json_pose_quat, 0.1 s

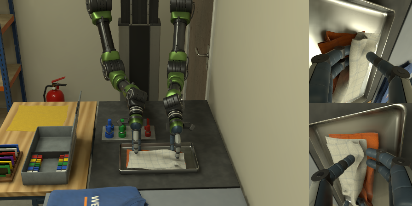R 785 -35 855, 40 0 -92, -92 5 -39, 20, tips 0 -19 146, 12 18 146, -12 18 146. L 838 136 860, 52 0 -85, 85 6 52, 20, tips 0 20 146, 12 -18 147, -12 -18 147. Base. Camera 2284 -63 1868, -88 6 -46, 6 100 2
{"right": {"position": [0.785, -0.035, 0.855], "rotation": [0.146, -0.675, 0.710, -0.139], "gripper": 0.020, "thumb": [0.000, -0.019, 0.146], "index": [0.012, 0.018, 0.146], "middle": [-0.012, 0.018, 0.146]}, "left": {"position": [0.838, 0.136, 0.860], "rotation": [0.197, 0.661, 0.699, 0.188], "gripper": 0.020, "thumb": [0.000, 0.020, 0.146], "index": [0.012, -0.018, 0.147], "middle": [-0.012, -0.018, 0.147]}, "base": [0.000, 0.000, 0.000]}

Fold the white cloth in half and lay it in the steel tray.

{"right": {"position": [0.783, -0.034, 0.859], "gripper": 0.024, "thumb": [0.000, -0.021, 0.145], "index": [0.012, 0.020, 0.146], "middle": [-0.012, 0.020, 0.146]}, "left": {"position": [0.830, 0.136, 0.863], "gripper": 0.024, "thumb": [0.000, 0.021, 0.146], "index": [0.012, -0.020, 0.147], "middle": [-0.012, -0.019, 0.147]}}
